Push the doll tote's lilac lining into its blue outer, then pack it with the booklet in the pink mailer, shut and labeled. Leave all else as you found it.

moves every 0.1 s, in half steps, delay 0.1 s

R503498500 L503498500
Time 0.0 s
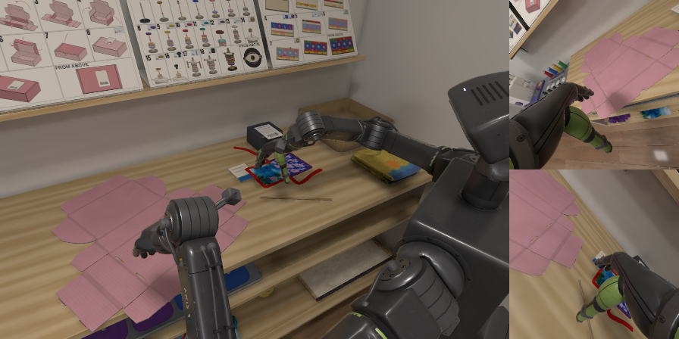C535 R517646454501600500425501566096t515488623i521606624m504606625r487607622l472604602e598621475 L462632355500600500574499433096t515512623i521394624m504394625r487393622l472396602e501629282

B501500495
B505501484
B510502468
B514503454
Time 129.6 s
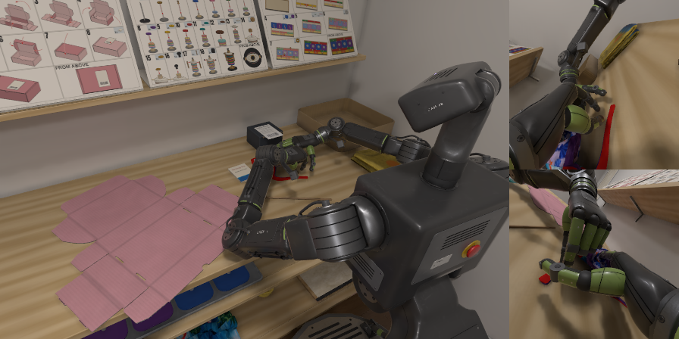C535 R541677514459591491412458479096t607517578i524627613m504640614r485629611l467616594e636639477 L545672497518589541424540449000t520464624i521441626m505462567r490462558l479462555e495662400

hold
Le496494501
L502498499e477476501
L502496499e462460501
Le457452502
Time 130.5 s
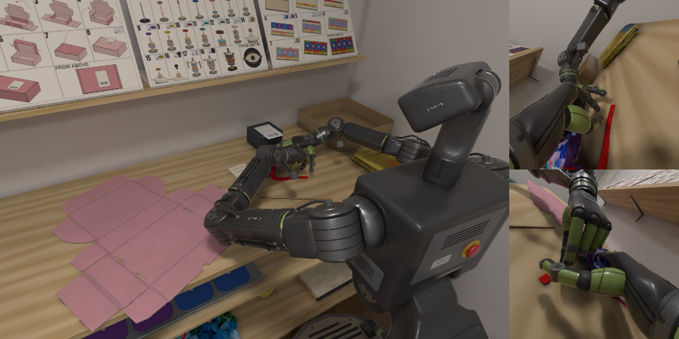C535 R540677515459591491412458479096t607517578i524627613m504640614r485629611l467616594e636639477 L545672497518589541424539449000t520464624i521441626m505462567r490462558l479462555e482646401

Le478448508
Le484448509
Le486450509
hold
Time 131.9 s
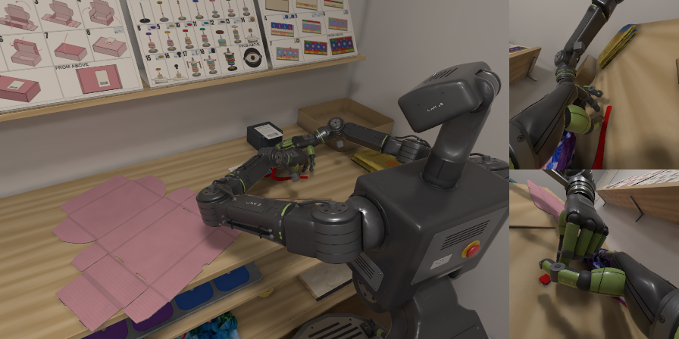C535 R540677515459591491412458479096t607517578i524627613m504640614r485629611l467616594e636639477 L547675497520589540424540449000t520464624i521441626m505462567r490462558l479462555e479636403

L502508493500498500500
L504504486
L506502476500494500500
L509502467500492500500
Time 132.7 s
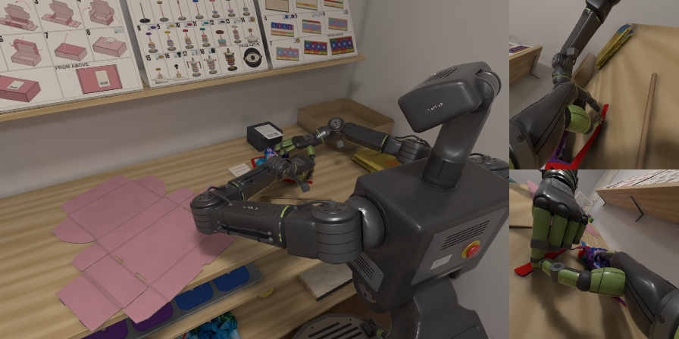C535 R540677514459591491412458479096t607516578i524627613m504640614r485629611l467616594e636639477 L551676486515589543429540442000t519461624i521441626m505462567r490462558l479462555e476639396

L529502466498486501500e510538487
L527502470500488500500
L521502475500490500500
L514502483499492498500
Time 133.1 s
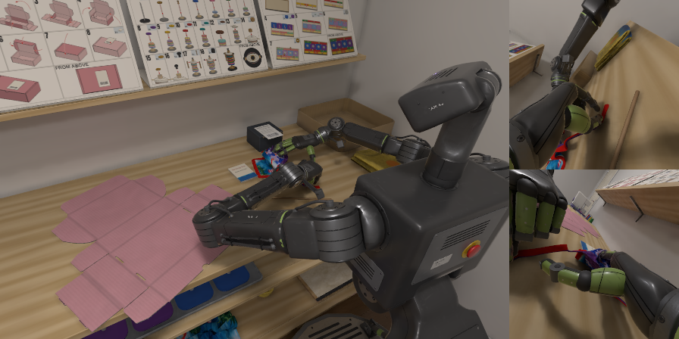C535 R540677514459591491412458479096t607516578i524627613m504640614r485629611l467616594e636639477 L556676481512589544434540436000t518461624i521441626m505462567r490462558l479462555e478645394

L508500491
hold
hold
hold
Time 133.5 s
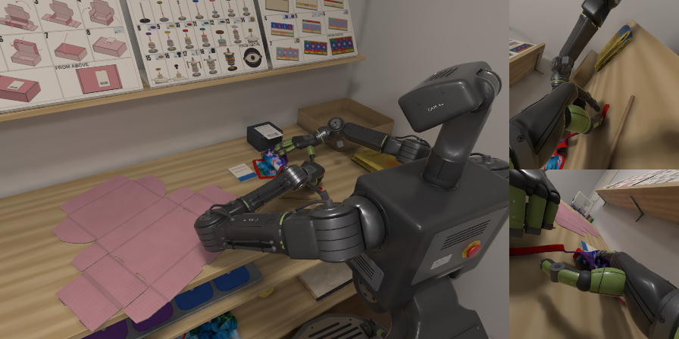C535 R540677514459591491412458479096t607516578i524627613m504640614r485629611l467616594e636639477 L557676479511589544436540434000t518461624i521441626m505462567r490462558l479462555e479648393

hold
L502502499
L509502498498500501500
L516502497497498503500
L526502499495496504500
L536504499494494505500
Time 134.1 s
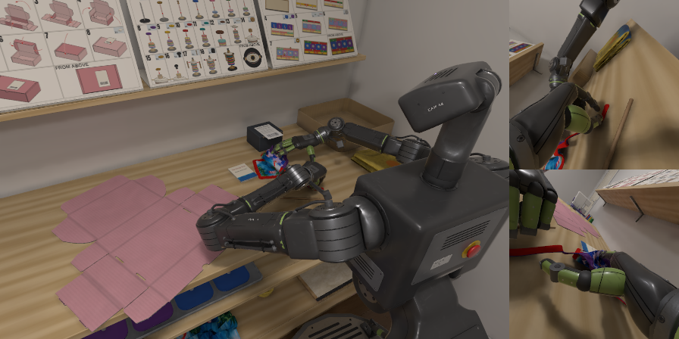C535 R540677514459591491412458479096t607516578i524627613m505640614r485629611l467616594e636639477 L559676479509590543437538433000t518461624i521441626m505462567r490462558l479462555e480648395

R504498499 L543506501494494505500
R507498499 L544506502494492505500t503504502
R511498501 L543506508495492504500t505506502
R515498503 L542506512494492502500t507510503
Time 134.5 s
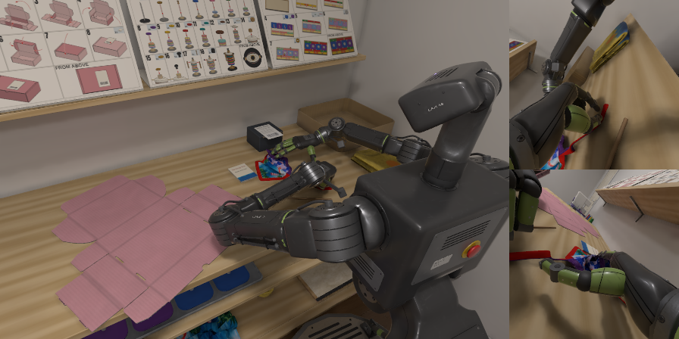C535 R541677514459591491412458479096t607516578i524627613m504640614r485629611l467616594e637639477 L568676480504592539439534429000t517461624i521441626m505462567r490462558l479462555e487651402

R518498500 L537508510494494502500t510512503
R518498500 L532508510497494503500t512514503
R514498501 L524512506t513512502
R510498502 L514514501497498500500t514508500
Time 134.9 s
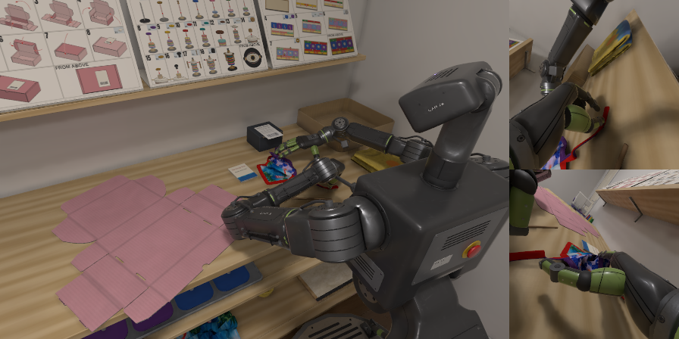C535 R545676515459591491412458479096t607516578i524627613m504640614r485629611l467616594e640640477 L575675483501593538441531425003t519469627i521441626m505462567r490462558l479462555e495653409

L509518498t514502498
R502498499 Lt514498496
L505516496t510496496
Lt503496497
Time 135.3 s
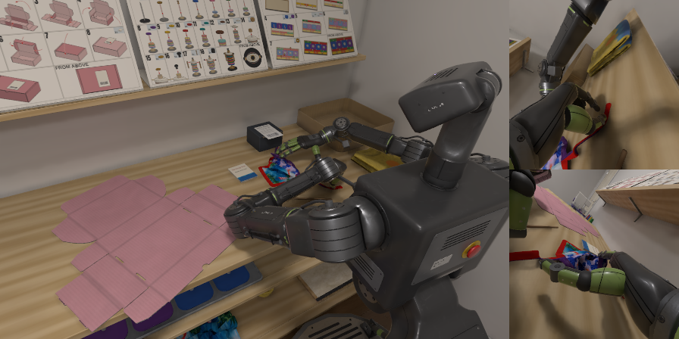C535 R546676515459591491412458479096t607516578i524627613m504640614r485629611l467616594e640640477 L576676483501593537441530425000t528463623i521441626m505462567r490462558l479462555e496653410

Lt494501502
Lt492503504
Lt492505504
hold
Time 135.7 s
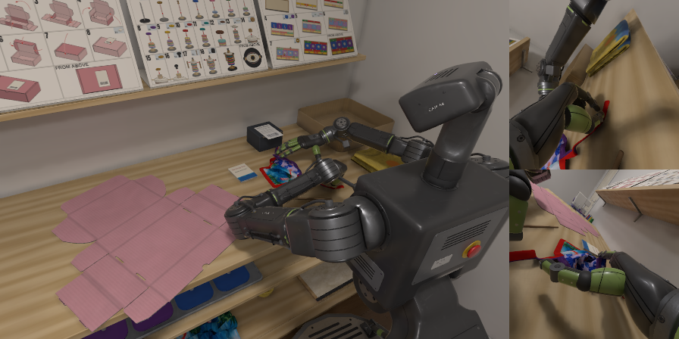C535 R546676515459591491412458479096t607516578i524627613m504640614r485629611l467616594e641640477 L576677483501593537441530425000t524458622i521441626m505462567r490462558l479462555e496654410

Lt495509503
L497504500t495515504
R511496501500498500500 L497500500t494520505
R526494507 L497494500t495524504
R550492513500496497500 L493484498498498501500t499524503
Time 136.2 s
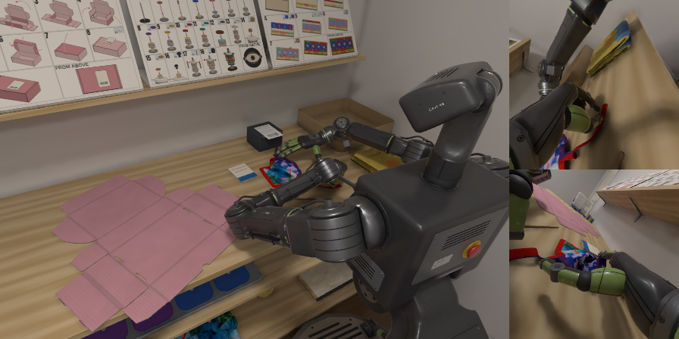C535 R548676516459591490412458479096t607516578i524627613m504640614r485629611l467616594e642640477 L576676483501593537442531425000t517465626i521441626m505462567r490462558l479462555e496653410

R572488518502494493500 L490474498497494500500t504517501
R589488522504494492500 L483462499496488498500t507500499e495478512
R595494522502492490500e543478501 L475456498493480498500t504485498
R591502518504492489500 L463454500487474497500t501483498
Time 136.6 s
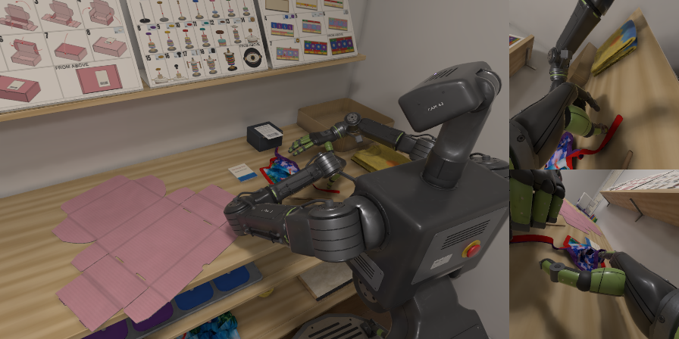C535 R562675520463592490411462475096t607516578i524627613m504640614r485629611l467616594e649638478 L574671483500594535445529421016t520483627i521441626m505462567r490462558l479462555e495651411

R577508514504492489500 L459456501486470496500t499488498
R555510509502494490500 L454454502486466496500t499493499
R529504504502496493500 L453456500485466497500
R513500500 L451462504485468497500
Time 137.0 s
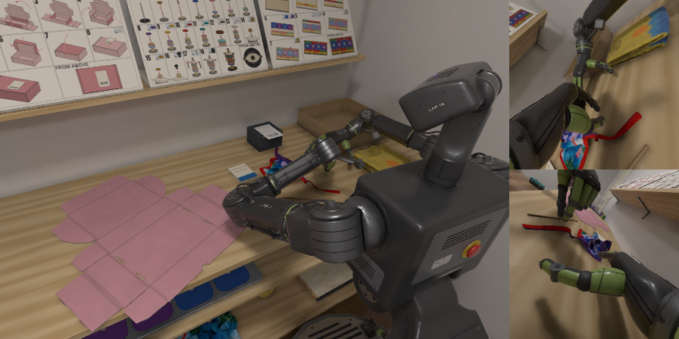C535 R579677523470595491410469469096t607516578i524627613m504640614r485629611l467616594e655635478 L565662483496597525465522409000t520466625i521441626m505462567r490462558l479462555e495645414

L452468511486466496500
R500498497 L454476520491466495500
L454486529493466495500
L453492534493466495500
